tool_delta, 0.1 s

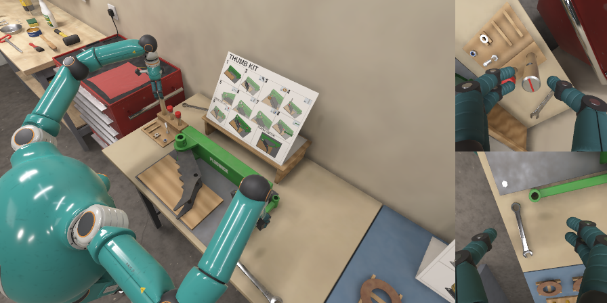R 63 736 319, -1 100 0, 79 1 61, 98, tips 0 -58 146, 12 57 147, -12 57 147. L -318 729 1002, 0 100 0, -12 0 99, 45, tips 0 31 145, 12 -30 147, -12 -31 146. Base. Camera 900, 0 75 66, 100 0 0

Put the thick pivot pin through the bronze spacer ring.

R500500500500500500501t500500500i500500500m500500501 L500500500500500500492t500496500i500505500m500505500 B500500500
